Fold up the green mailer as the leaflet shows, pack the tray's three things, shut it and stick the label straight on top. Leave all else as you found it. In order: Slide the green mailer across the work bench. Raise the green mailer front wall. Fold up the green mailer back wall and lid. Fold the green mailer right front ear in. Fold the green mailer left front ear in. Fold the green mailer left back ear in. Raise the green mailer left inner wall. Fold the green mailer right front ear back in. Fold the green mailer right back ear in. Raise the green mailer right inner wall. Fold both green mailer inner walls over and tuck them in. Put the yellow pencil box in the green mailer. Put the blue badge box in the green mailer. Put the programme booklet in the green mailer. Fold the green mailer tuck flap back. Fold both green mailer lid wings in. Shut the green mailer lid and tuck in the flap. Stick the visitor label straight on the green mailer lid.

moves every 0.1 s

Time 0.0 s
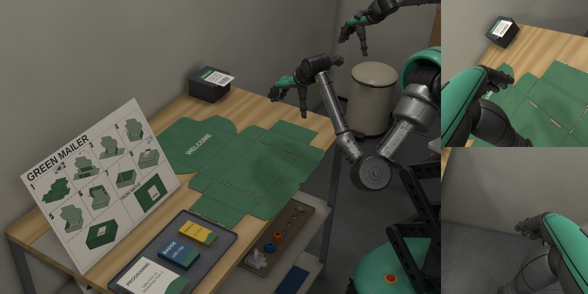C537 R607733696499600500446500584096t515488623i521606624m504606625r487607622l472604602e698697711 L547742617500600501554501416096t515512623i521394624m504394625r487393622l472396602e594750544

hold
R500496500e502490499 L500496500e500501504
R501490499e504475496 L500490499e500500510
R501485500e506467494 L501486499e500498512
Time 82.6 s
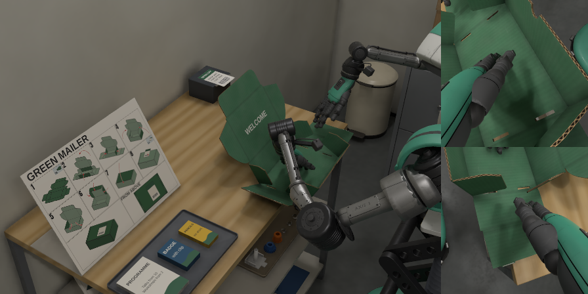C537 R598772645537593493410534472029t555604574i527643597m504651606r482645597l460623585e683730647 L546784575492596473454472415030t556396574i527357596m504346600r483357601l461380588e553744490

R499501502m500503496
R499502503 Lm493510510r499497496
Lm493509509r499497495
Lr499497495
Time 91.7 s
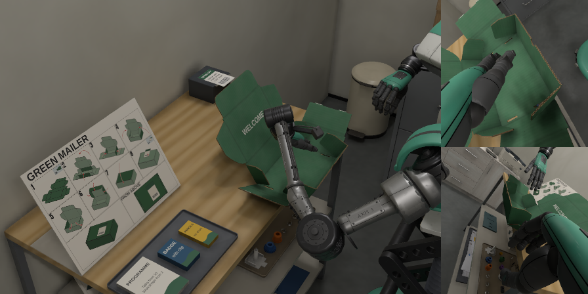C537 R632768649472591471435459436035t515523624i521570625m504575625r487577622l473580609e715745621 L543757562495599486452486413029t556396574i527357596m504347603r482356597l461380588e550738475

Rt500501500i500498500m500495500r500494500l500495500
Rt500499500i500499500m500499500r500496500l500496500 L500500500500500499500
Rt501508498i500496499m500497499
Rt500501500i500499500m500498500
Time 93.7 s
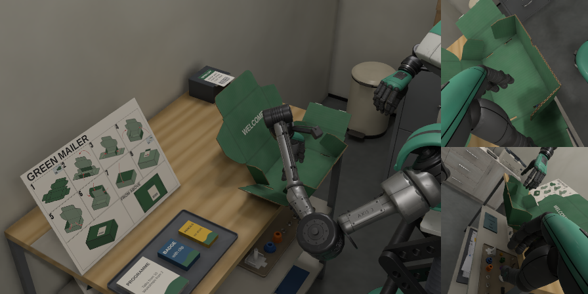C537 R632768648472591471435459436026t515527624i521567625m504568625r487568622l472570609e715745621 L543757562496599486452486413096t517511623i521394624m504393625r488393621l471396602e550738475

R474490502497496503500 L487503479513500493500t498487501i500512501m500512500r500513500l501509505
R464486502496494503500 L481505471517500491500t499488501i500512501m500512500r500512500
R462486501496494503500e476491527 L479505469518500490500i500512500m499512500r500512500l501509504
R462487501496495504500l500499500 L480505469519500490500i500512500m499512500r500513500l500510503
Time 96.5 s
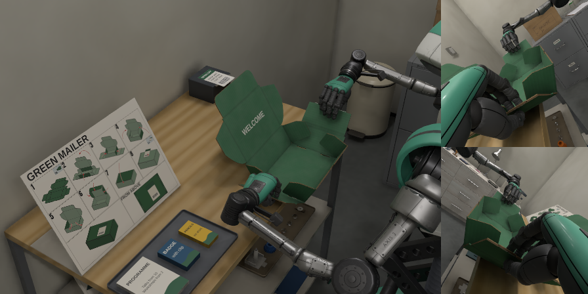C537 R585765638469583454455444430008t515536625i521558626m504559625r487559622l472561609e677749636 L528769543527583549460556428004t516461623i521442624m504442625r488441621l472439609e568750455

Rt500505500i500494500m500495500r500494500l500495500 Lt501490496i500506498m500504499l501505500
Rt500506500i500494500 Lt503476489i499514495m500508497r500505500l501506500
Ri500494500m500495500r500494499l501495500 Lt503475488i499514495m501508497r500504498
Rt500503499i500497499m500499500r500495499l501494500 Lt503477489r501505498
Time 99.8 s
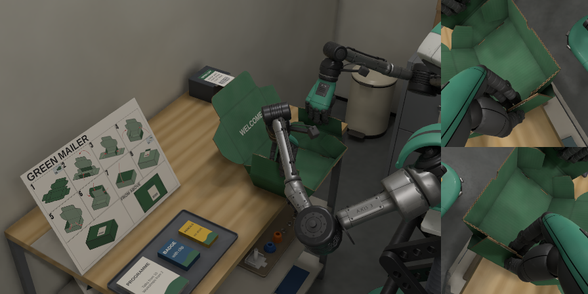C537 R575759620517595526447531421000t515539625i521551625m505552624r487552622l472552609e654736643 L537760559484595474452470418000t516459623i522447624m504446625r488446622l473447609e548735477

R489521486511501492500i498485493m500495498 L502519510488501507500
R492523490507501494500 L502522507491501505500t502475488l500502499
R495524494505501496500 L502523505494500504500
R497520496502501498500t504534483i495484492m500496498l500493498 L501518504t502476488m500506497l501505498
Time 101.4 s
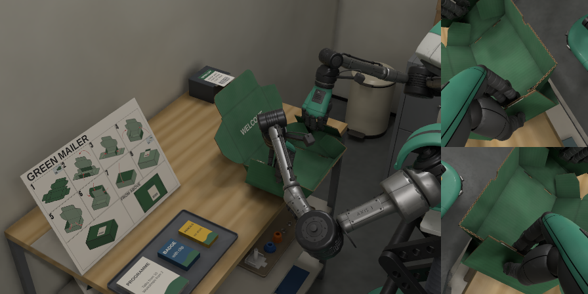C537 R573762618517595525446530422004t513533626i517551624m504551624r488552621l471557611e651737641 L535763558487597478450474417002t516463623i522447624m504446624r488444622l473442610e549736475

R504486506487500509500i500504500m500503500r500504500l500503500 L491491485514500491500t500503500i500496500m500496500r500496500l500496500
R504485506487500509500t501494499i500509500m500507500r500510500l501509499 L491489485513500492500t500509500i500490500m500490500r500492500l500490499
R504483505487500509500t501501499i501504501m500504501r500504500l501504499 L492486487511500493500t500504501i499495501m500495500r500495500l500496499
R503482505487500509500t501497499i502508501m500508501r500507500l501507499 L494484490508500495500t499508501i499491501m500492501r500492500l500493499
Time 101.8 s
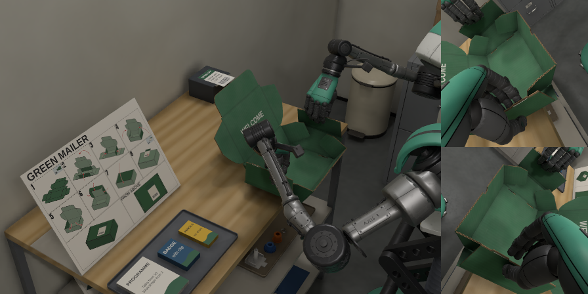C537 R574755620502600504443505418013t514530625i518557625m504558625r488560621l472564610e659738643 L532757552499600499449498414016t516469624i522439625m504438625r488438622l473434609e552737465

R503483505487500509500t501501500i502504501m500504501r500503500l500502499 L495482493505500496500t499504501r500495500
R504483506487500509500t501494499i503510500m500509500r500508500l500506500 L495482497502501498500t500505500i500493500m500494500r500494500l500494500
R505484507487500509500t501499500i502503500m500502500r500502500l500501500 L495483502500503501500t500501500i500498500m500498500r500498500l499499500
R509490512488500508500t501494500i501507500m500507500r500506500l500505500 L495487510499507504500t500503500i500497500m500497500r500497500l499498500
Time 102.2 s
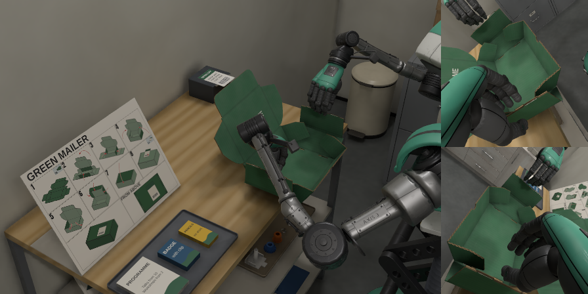C537 R575748621491599487444484419023t515527624i520565625m504565625r488566621l473569610e665740643 L530751551500600502447502415027t515474624i521432625m504432625r488432622l473429609e551735465

R514497517489500507500t500498500i501503500m500503500r500502500l500502500 L494492519498512507500
R519504525490500506500t500493500i500508500m500508500r500508500l500507500 L492497528497516510500
R523510529490500506500t500498500i500502500m500502500r500502500l500502500 L491500533496518511500
R524515530491500506500t500494500i500506500m500506500r500506500l500506500 L490504533496517509500
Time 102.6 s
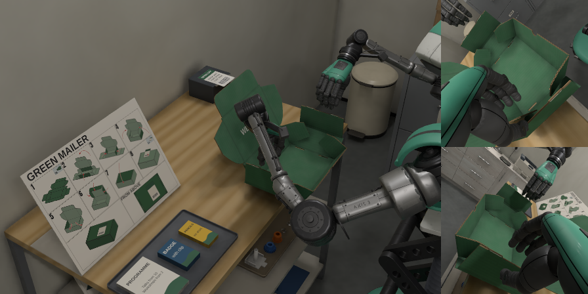C537 R582749630481594472446466423034t515522624i521571625m504571625r488572622l473574610e675742642 L526749561488599499431491429030t515476624i521431625m504431625r488430622l472428609e546732479

R522517527492500505500t500498500i500502500m500502500r500502500l500502500 L488508530495513506500
R516520519493500504500t500492500i500508500m500507500r500508500l500507500 L485515525493505499500
R510523511494500504500t500498500i500502500m500502500r500502500l500502500e509506494 L483519520492499493500
R504527504495500503500t500493500i500506500m500506500r500507500l500506500e505508494 L484520514493495491500
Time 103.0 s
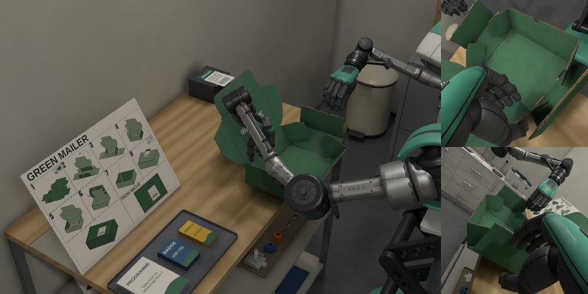C537 R589759639473588461450453427045t515517624i521576625m504576625r488577622l473579610e682744639 L519756573490599490424486437030t515476624i521431625m504431625r488430622l472428609e545728496

R501526501497500502500t500492500i500508500m500508500r500508500l500507500 L487517510494494492500
R500517498498500501500t500493500l500507500 L493510505
L498503502499499499500
R500500499
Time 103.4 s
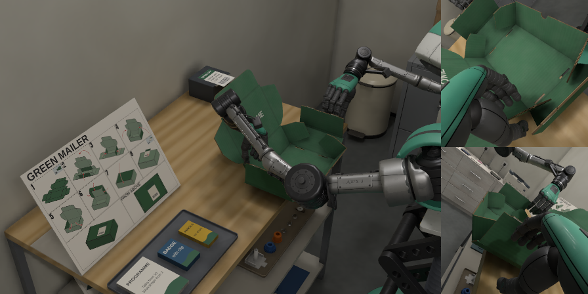C537 R589765639472587459450450429060t515510625i521584625m504584625r488585622l473586610e682747637 L517760575497599485426488434030t515476624i521431625m504431625r488430622l472428609e545726504

L500500499
L501501499t500498500i500502500m500502500r500502500l500502500
R500500501 L507509499t501495499
R500500502501500500500 L513517498t500498500m500502500r500502500l500503500
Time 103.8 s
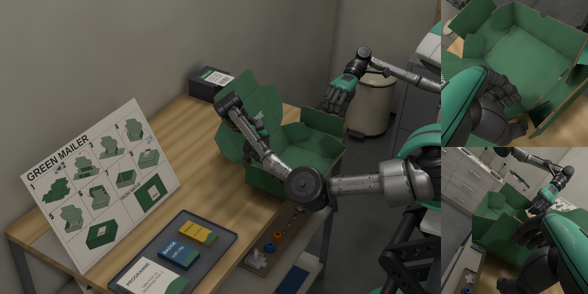C537 R589765639472587459450450429060t515510624i521584625m504584625r488585622l473586610e682747637 L518762575497599485426488434027t515474624i521432625m504432625r488431622l472430609e545727503

R501501502 L514519497t500496500i500502500r500503500
R501501502 L511516496t501489498i500506499m500503499r500504500l500504500
R500501502501500499500 L508515496t500498500i500504500m500504500r500504500
L506513497t500496499i500503499m500503499
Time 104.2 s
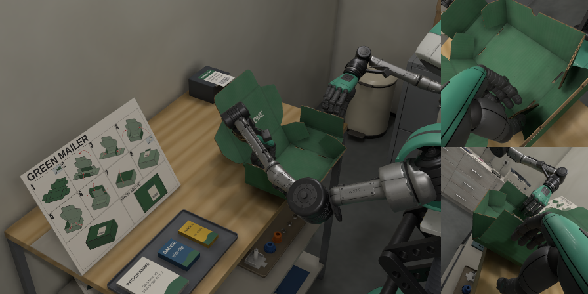C537 R589765640473588460450452428060t515510624i521584625m504584625r488585622l473586610e682747637 L523770573496599485426487434016t516467623i521437625m504435625r488436622l472434609e547732499

L504508498t501488496i499507498m500505499
R501500500 Lt502478492i499511496m500506498
Lt502483494
Lt501487495i500508498m500504499r500505500l500505500
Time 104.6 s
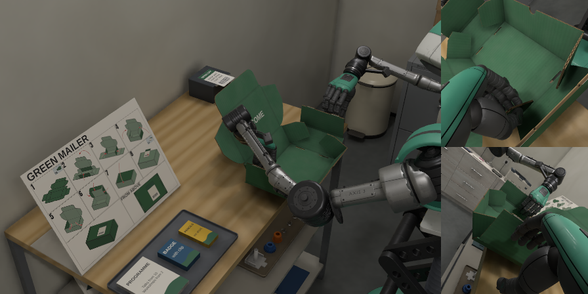C537 R589765640473588460450452428060t515510624i521584625m504584625r488585622l473586610e682747637 L524771573497599485426487434001t516457620i520441623m504441623r488436622l472434609e547734498

Lt501486494i500511496m500503499
Lt502484493i500513496m501505499r500505500l500506500
Lt502484492i499514495r500504500l500504500
L500499500t502483492m500505499r500504500l500503500
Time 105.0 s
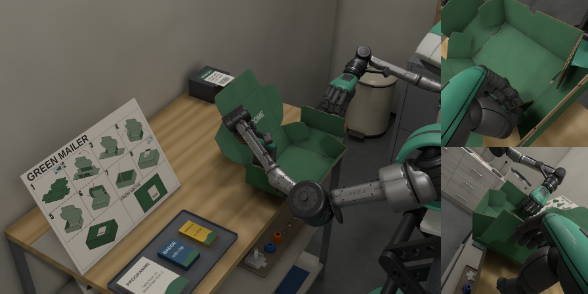C537 R589765640473588460450452428060t515510624i521584625m504584625r488585622l473586610e682747637 L524771573497599485426488434000t517456621i520442624m505443624r488443622l472441609e547734498

Li499515494m500505498l500503500
Lt502482491
L500500499t502481491m500505498r500502500l500502500
R499500499 L503501498503501504500e499502488
R498500498t500501500i500499500m500499500r500499500 L507503496506501509500
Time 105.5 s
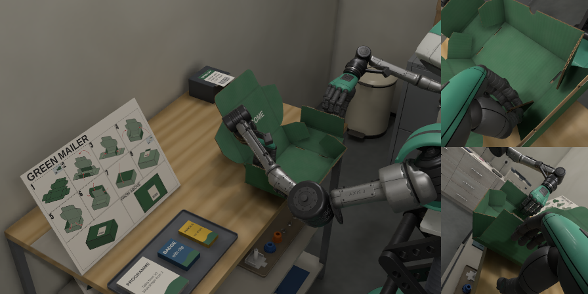C537 R589765640473588460450452428060t515510624i521584625m504584625r488585622l473586610e682747637 L524771573495599487426487434000t516457621i520443624m504444624r488445622l472444609e547734496

R495499494501500500500 L510505493508500511500
R491498490502500499500t500502500m499500500r500498500l500499500 L511506493508500512500t502480490i500516494m501505498r500505498
R488498487502500498500t500501500i500499500m500499500 L510507493509500513500
R487498486502500498500 L510507494509501514500
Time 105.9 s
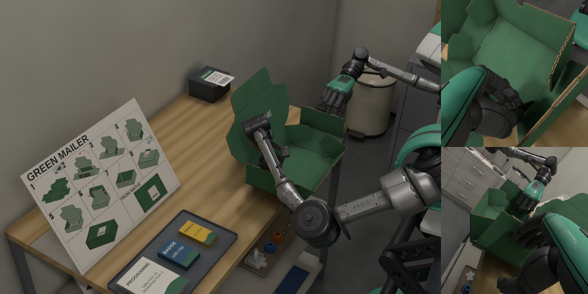C537 R586765637474589462449454427058t515511624i521584625m504584625r488584622l473586610e680747637 L527773571479598496428482432000t516457621i521443624m504444624r487447622l472444609e549739483

R488499486502500499500i500499500l500499500 L510507494509501513500m500505498r501502499l500501500
R489499486m500499500 L509507495508500512500
R489499485 L506505497505500508500
R490499485
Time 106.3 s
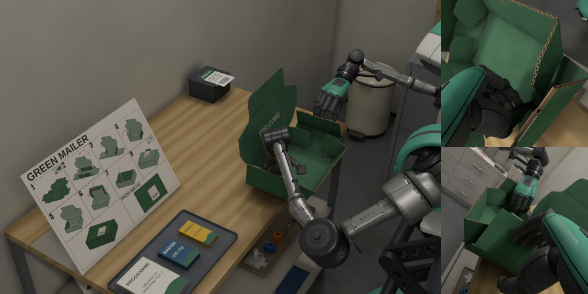C537 R581765630475590464449456426056t515511624i521582625m504582625r488583622l473585610e677748637 L530776569460591508433477430000t517457621i521443624m504445624r488448621l472445609e552741472

R490501485
R490503484501500499500 L500500500500500500500
R490504484504500498500
R490505484506500496500 Lt501478490i499517493m500505498
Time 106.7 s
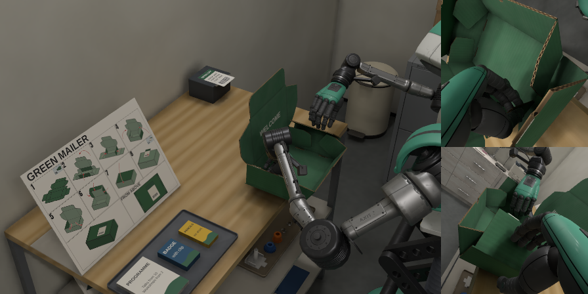C537 R577766624476591466448459425056t515511624i521582625m504582625r488583622l473585610e674750636 L530776569460591509433477430000t517457621i521443624m504445624r488448621l472445609e552741472

R490505485507500495500
R491505487507500495500i500499501
R495505492505500496500 Lt501478489r499500500l500501500
hold
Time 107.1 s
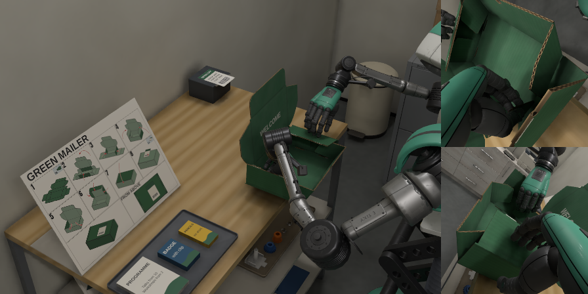C537 R573767619482595473446468422058t515511624i521584626m504583625r488583622l473585610e671749636 L530776569460591509433477430000t517457622i521443625m504445624r488448621l472445609e552741472

Ri500497500
R501503501501500500500i500496500
Ri500495500
Rm500498500 Lr501503499
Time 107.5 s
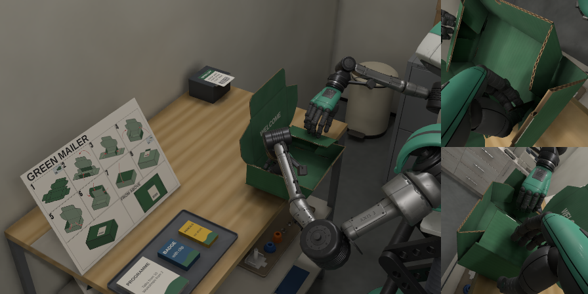C537 R573767618482595474446468422058t515511624i521584626m504583625r488583622l473585610e671749636 L530776569460591509433477430000t517457622i521443625m504445624r487448621l472446609e552741472

R500503501i500495499
Ri500494499 Lt500481491i499515494
R500503500 Lt499486494i499513495m501503498r500501500
Lt499491496i499509497m500502499
Lt500497499i500503499m500501500
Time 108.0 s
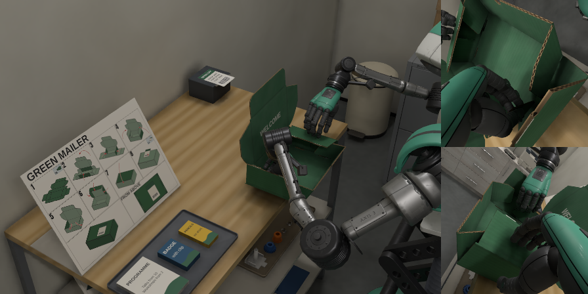C537 R573767618482595474446468422056t515511624i521581625m504582625r488583622l473585610e671749636 L530776569460591509432477430000t517458622i521443625m504445624r487448621l472446609e552741472

Lt500500499i500499500m499500500r500499500l500499500
Lt500501500m500499500r500498500l500498500
Ri501499501 Lt500499500r500499500l500499500
L500499500t500499500i500499500m500499500r500499500l500499500
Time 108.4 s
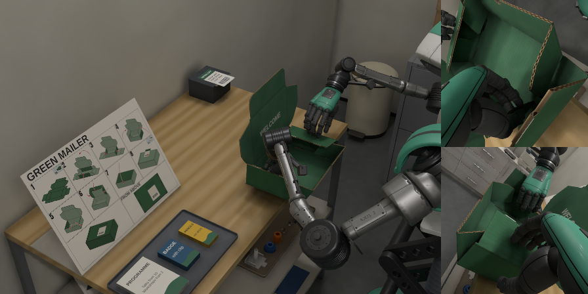C537 R573767618482595474446469422056t515511624i521581625m504583625r488583622l473585610e671749636 L530776569460591509433477430002t517460622i521441625m504444624r487447621l473444609e552741472

L500497500t500502500i500497500m500497500r500497500l500497500
L499494499t499509500i500492500m500493500r500493499l500492500
L499489498t499508501i500496500m500496501r500492500l500493500
Rm500501500 L500481498t499511501i500493500m500492501r500489500l499490500
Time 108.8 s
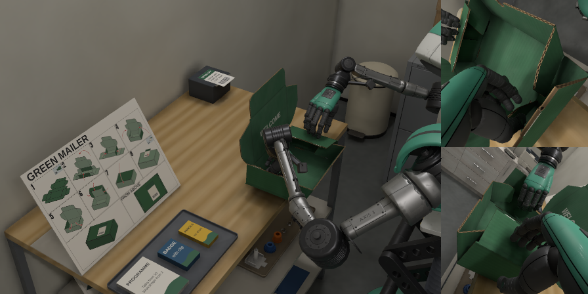C537 R573767618482595474446469422056t515511624i521582626m504582625r488583622l473585610e671749636 L530773568460591509432477430014t516466623i521435625m504438624r487441621l473438609e552741472

Ri500498499 L501475497500498500500t499506501i500498500m500496500l500493500
L508477493500492498500t499507501i500496500m500494500r500493500l500493500
L515483489500486497500i500499500
L522490486499482495500i500498500r500497500
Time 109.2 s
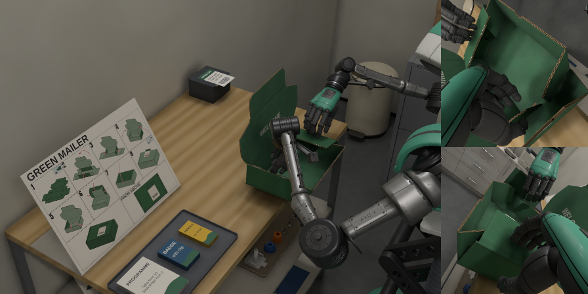C537 R573767618482595474446469422056t515511624i521581625m504582625r488583622l473585610e671749636 L534763565462592503442479421027t515474624i521432625m504432625r487432621l473429609e551738470

Ri499499500 L527494484499479494500t500502500m500498500l500498500
L528496483499476494500l500499500
Ri499500501m500500501 L527497484499477495500
L517498490499486496500
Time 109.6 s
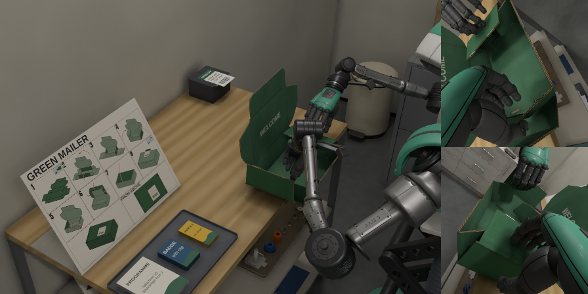C537 R573767618482595475446469422056t515511624i521581625m504583625r488583622l473585610e671749636 L546762558471595491468481407030t515475624i521431625m504431625r487430621l473428609e554739463

hold
L500500500
Ri500501500 L500500501500500500500
hold
hold
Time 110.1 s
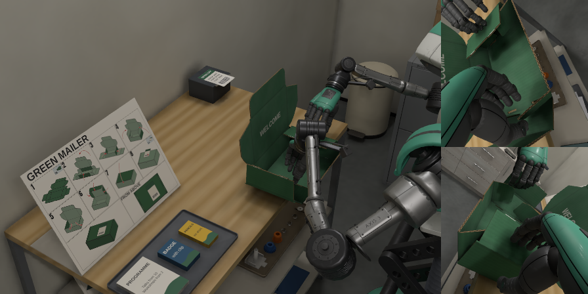C537 R573767618482595474446469422056t515511624i521581626m504583626r488583622l473585610e671749636 L547762557472595490469481407030t515475624i521431625m504430625r487430621l473428609e554739462

L500513502500503500500t500498500i500502500m500502500r500502500l500503500
Ri501501499m500499500 L501525503500505499500t500497500i500501500m501500500r500505500l500505500
L502527502500504499500t501487497i499506499m501503499
L501520501500502500500t500497500i500503500m500504500l500503500
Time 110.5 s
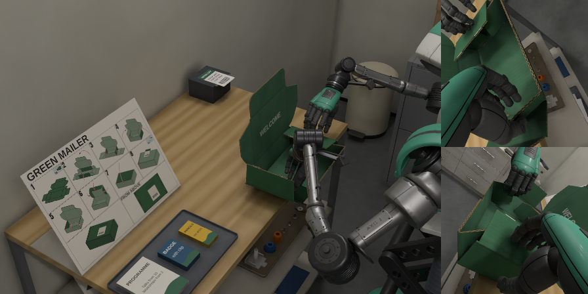C537 R573767618482595475446469422057t515511624i521582625m504583625r488583622l473585610e671749636 L547771558472596492464482408020t515468623i521434625m504432624r487435621l473433609e556741462

L500511501t500498501i500503501r500502500
Rm500499500 L501504500500501500500i500502501m500503501
Lt501492498i500504499m500501500
Lt500499500i500503500m500501500r500501500l500502500
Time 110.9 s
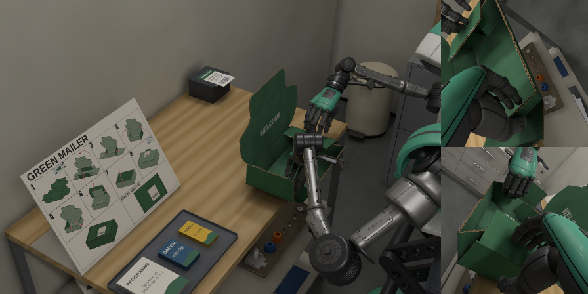C537 R573767618482595475446469422057t515511624i522583625m504583625r488583622l473585610e671749636 L547773558472596492464481409014t516466624i521438625m504436625r487436621l473434609e556742461

Ri499500501 Lt500496500i500505500m500505500r500504500l500505500
Rm500498500 Lt499499501
Lt500497500i500505500m500505500r500504500l500505500
Lt500496500i500505500m500505500r500504500l500505500
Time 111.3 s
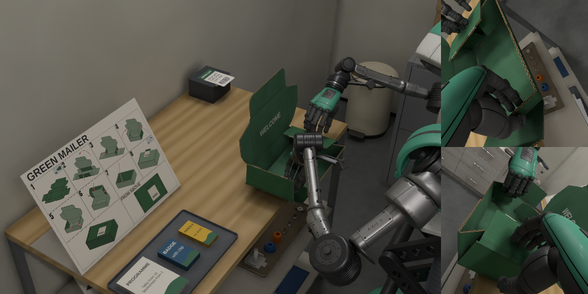C537 R573767618482595475446469422057t515511624i521583626m504582625r488583622l473585610e671749636 L547773558472596492464481409008t515464624i521443626m504441625r487441621l473439609e556742461

Lt500496500i500505500m500505500r500504500
Lt500496500i500506500m500505500r500504500l500505500
Ri500499499 Lt500501500i500501500m500505500r500504500l500505500
Lt500495498i500504498m500501499r500506500l500506500
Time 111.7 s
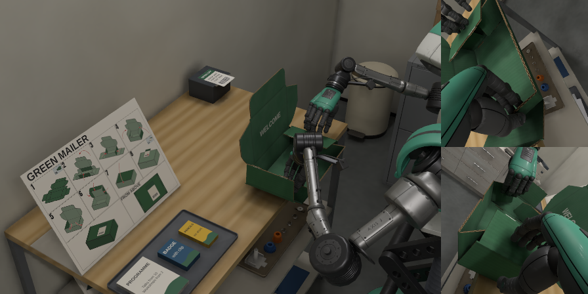C537 R573767618482595475446469422056t515511624i521582625m504582625r488583622l473585610e671749636 L547773558472596492464481409003t515464625i521445626m504447625r487446621l473446609e556742461

Lt502482494i499510496m500503498r500506500
Lt503472487i499515493m500505496r500505500l500503500
Ri500500501m500500501 Lt503470486i498518492m500506497
Li498519491r501504498l500501500
Lm501506497r501505498
